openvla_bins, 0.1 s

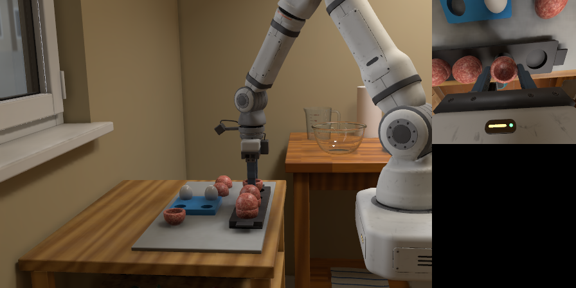R 100 101 1453, 3 98 19, 16 -19 97, 51. Base. Camera 440, -4 -98 -18

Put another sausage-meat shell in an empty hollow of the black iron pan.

128 133 129 128 128 128 116 128 128 128
